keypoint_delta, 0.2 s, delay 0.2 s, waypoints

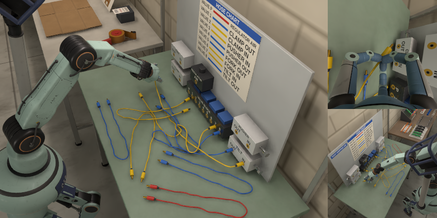R -48 1015 1299, 22 69 69, 92 -37 7, 2, tips 0 -10 132, 6 3 128, -8 7 133. Base. Camera 1105, 0 70 72, 100 0 0

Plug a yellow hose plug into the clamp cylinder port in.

R487500515566499470556503456t500506496i497499498m509492493 B500500500
